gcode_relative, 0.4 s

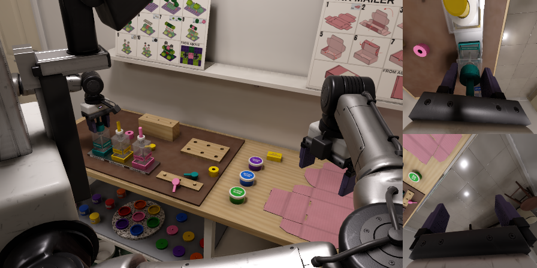R 560 -187 327, 0 0 -100, 0 -100 0, 94. L 272 596 138, 0 0 -100, -94 -33 0, 47. Base. Camera 70 -513 728, 44 74 -51, 87 -50 1

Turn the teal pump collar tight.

T2 G91 G1 X-0.3 Y-0.3 Z-0.4 A0.0 B0.1 C48.3 S47.3
